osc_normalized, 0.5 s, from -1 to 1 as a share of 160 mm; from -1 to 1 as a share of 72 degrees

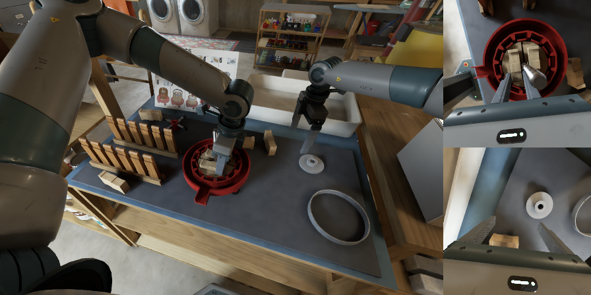R 718 -109 89, 0 0 -100, -95 -32 0, 120. L 496 133 100, 1 14 -99, 100 -1 1, 32. Base. Head 17 46. Camera 134 23 582, 66 20 -72, 29 -96 0

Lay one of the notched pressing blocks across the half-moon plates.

[0.000, 0.000, 0.000, 0.000, 0.000, 0.000, -0.87, -0.155, -0.040, 0.321, -0.008, -0.002, -0.014, 0.50, 0.000, 0.000, 0.000, 0.000, 0.000]
